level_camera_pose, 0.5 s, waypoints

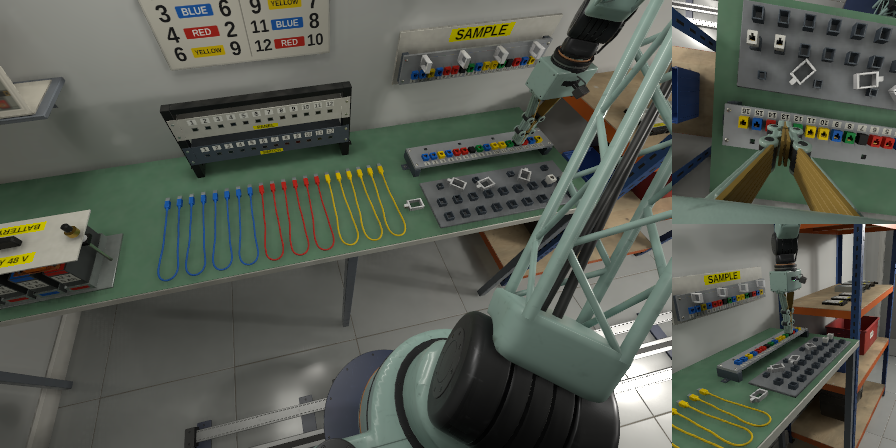R 594 656 763, 0 100 0, -97 0 -22, 0. Base. Camera 1579, 0 84 54, 100 0 0
R648664441500600500403500478000 B500500500

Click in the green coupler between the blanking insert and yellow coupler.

R647661440500600500402500478000
